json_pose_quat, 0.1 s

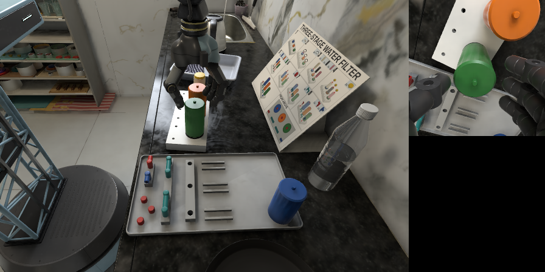R 658 -93 162, 2 -1 -100, 96 29 1, 68, tips 0 -47 176, 30 44 178, 0 44 178, -30 44 178. Base. Camera 618 -618 516, 9 72 -69, 99 -10 3
{"arm": {"position": [0.658, -0.093, 0.162], "rotation": [0.010, 0.596, 0.803, 0.001], "gripper": 0.068, "thumb": [0.000, -0.047, 0.176], "index": [0.030, 0.044, 0.178], "middle": [0.000, 0.044, 0.178], "ring": [-0.030, 0.044, 0.178]}, "base": [0.000, 0.000, 0.000]}

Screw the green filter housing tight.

{"arm": {"rotation": [0.010, 0.376, 0.926, 0.003], "gripper": 0.067}}
